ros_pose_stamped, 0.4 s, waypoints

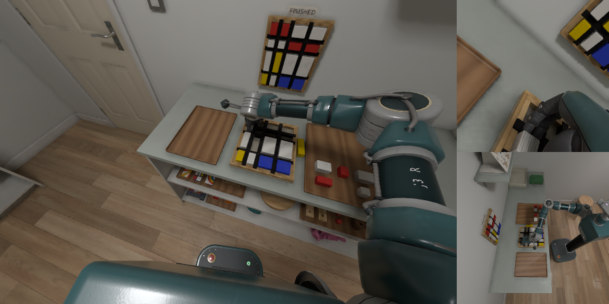R 641 -31 45, 0 -2 -100, 98 -19 0, 27, tips 15 25 124, 24 67 125, 7 67 125, -10 42 56, -22 42 51. Base. Camera 126 7 552, 58 7 -81, 12 -99 0
pose: {position: {x: 0.6412, y: -0.0312, z: 0.0448}, orientation: {x: 0.772, y: 0.635, z: -0.010, w: 0.008}}
gripper: {position: 0.0265}
thumb: {thumb_x: 0.0153, thumb_y: 0.0254, thumb_z: 0.1243}
index: {index_x: 0.0242, index_y: 0.0668, index_z: 0.1253}
middle: {middle_x: 0.0067, middle_y: 0.0671, middle_z: 0.1254}
ring: {ring_x: -0.0104, ring_y: 0.0421, ring_z: 0.0559}
little: {little_x: -0.0221, little_y: 0.0421, little_z: 0.0507}
base: {forward: 0.0000, left: 0.0000, turn_left: 0.000}

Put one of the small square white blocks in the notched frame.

pose: {position: {x: 0.6418, y: -0.0311, z: 0.0461}, orientation: {x: 0.772, y: 0.635, z: -0.010, w: 0.008}}
gripper: {position: 0.0321}
thumb: {thumb_x: 0.0153, thumb_y: 0.0234, thumb_z: 0.1242}
index: {index_x: 0.0242, index_y: 0.0703, index_z: 0.1252}
middle: {middle_x: 0.0067, middle_y: 0.0699, middle_z: 0.1253}
ring: {ring_x: -0.0107, ring_y: 0.0423, ring_z: 0.0558}
little: {little_x: -0.0216, little_y: 0.0416, little_z: 0.0509}
